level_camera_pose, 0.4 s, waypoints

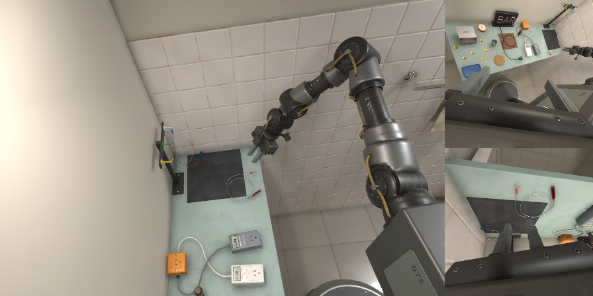R 21 945 679, -50 85 -15, 40 7 -91, 28. L 175 582 -161, -43 73 53, 44 -35 83, 110. Base. Camera 1065, -9 79 61, 99 11 0
R505736420450585485540507409028 L544646210457573553544465583110 B500500500

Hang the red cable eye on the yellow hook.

R504753420443582492514500401028
